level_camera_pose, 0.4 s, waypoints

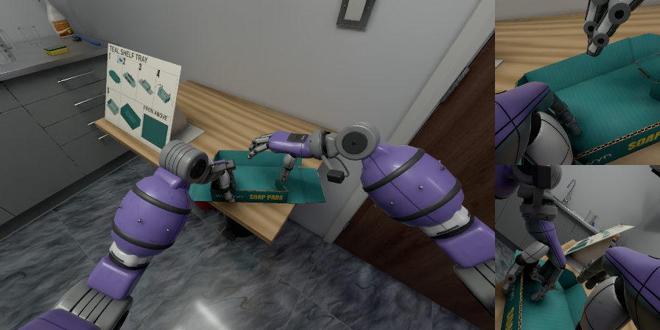R 55 375 361, -34 92 18, -82 -38 43, 92, tips 17 -6 125, 21 100 125, 4 100 125, -12 101 122. L -45 456 338, 31 94 -15, -1 -15 -99, 25, tips 15 -17 125, 17 -71 125, 6 -44 70, -10 -40 62. Base. Head 0 46. Camera 477, 0 72 70, 100 0 0
R514594340466592518418462543092t500500500i500500500m500500500r500500500 L489614334531594485499485401025t500500500i500500500m500500500r500500500 B500500500 E500500

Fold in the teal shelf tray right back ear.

R525593352466591523424459550091t498500500 L489617334531593481499481402036t500506499i498488500m500500495r500499496
